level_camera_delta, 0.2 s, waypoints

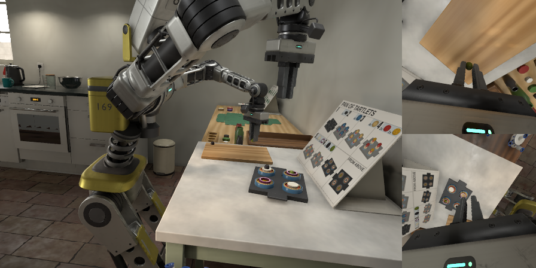R 207 49 623, 0 100 0, -90 0 -44, 12. L 246 286 1082, 0 100 0, -49 0 87, 16. Base. Camera 362, 1 25 97, 100 -5 0

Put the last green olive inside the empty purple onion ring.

R500500500500500500500 L493499446500500500498 B500500500
